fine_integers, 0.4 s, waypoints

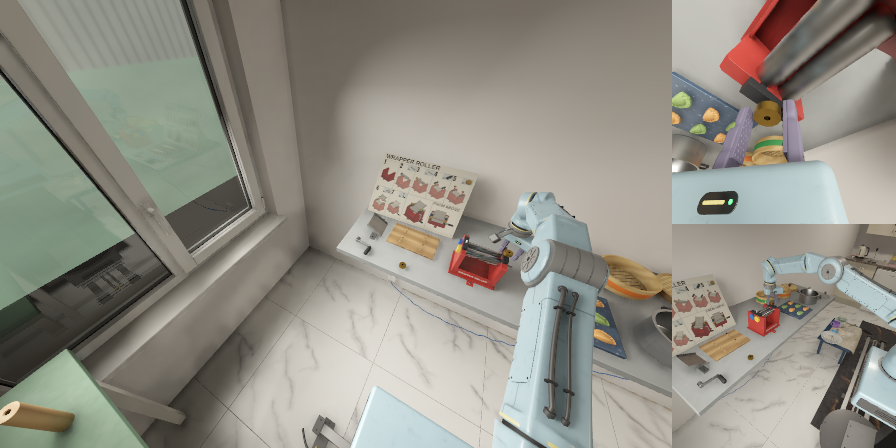R 768 -32 144, 0 -1 -100, 51 86 -1, 35. Base. Camera 13 226 749, 64 37 -67, 50 -87 0
76791,-3221,14377,8318,30273,-93,3523,0,0,0

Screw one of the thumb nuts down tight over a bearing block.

75352,-3121,14577,-5469,30890,-31,3522,1,63,1
